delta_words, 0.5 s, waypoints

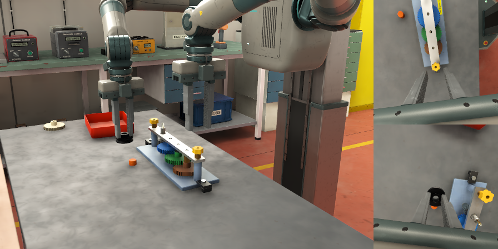R -192 400 1168, 1 100 0, 89 -1 46, 28. L 31 315 988, 0 100 -1, 89 1 47, 43. Base. Camera 1286, 0 30 95, 100 0 0

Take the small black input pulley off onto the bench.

R left 17 down 57 near 3 tipaway 0 close 28 L right 0 B500500500
